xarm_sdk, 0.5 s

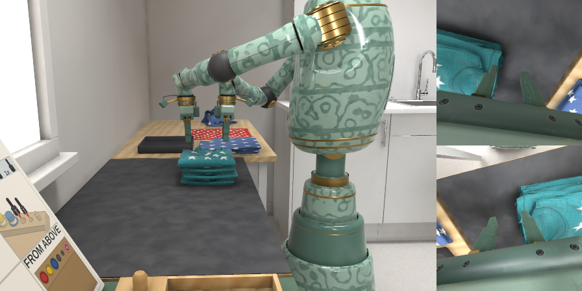R 374 -54 918, 5 2 -100, -22 98 1, 42. L 507 -24 917, -4 0 -100, 23 -97 -1, 42. Base. Camera 144 1400 1180, 17 -97 -20, -98 -17 -1
right.set_servo_cartesian([373.7, -54.3, 918.2, 179.5, 2.8, -167.2])
right.set_gripper_position(324)
left.set_servo_cartesian([506.9, -24.1, 917.1, -179.5, 2.1, 13.3])
left.set_gripper_position(321)
base.move(0.0, 0.0, 0.0)

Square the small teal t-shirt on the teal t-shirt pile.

right.set_servo_cartesian([365.7, -15.7, 926.0, 179.5, 2.7, -167.3])
left.set_servo_cartesian([496.8, 14.1, 924.0, -179.4, 2.2, 13.3])
base.move(0.0, -0.1, 0.0)
